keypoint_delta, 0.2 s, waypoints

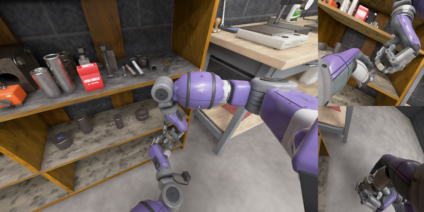R 49 458 329, -32 95 -4, 92 31 -24, 16, tips 15 23 124, 15 66 125, 6 44 71, -10 40 63. L 30 499 326, 37 33 87, 81 35 -48, 12, tips 15 -33 124, 23 -59 125, 6 -59 125, -10 -43 56. Head -36 42. Camera 1084, 0 67 74, 100 0 0

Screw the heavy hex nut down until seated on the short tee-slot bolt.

R500500500514504496487495503t501513497i502487497m500500497r500500498 L500499500490497505509505494t504475490i498511496m499511495r500500500
